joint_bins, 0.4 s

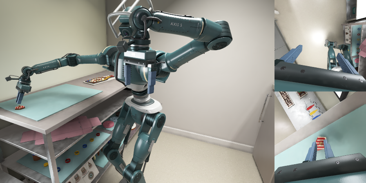R joints 83 54 -94 57 -86 56 -4, 624 -464 919, 40 5 -92, 11 -99 0, 22. L joints 9 120 11 114 126 -95 27, 318 375 1180, 0 0 -100, 0 -100 0, 110. Torso joints 414. Base. Camera 664 765 1335, -62 -71 -32, -76 65 3

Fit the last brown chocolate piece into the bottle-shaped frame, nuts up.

120 125 128 123 129 120 125 52 128 128 128 128 128 128 128 255 128 128 128 128
